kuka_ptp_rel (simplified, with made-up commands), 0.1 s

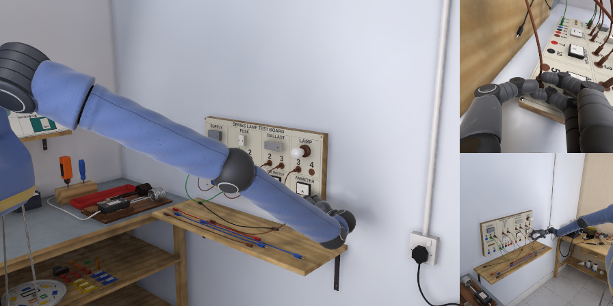R joints 45 55 -92 26 50 55 97, 864 -800 931, 81 55 -22, 7 29 95, 0, tips 0 -7 157, 15 17 163, -15 0 156. Torso joints 887. Base. Camera -831 -1059 1577, 92 31 -24, 32 -95 -1

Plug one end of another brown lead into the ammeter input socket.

PTP_REL {A1 1.09, A2 2.06, A3 -3.50, A4 4.49, A5 -0.12, A6 -4.95, A7 1.48}
SET_thumb({thumb_x 0.0, thumb_y -13.1, thumb_z 5.1})
SET_index({index_x 0.0, index_y 9.9, index_z 4.0})
SET_middle({middle_x 0.0, middle_y 12.0, middle_z 3.9})
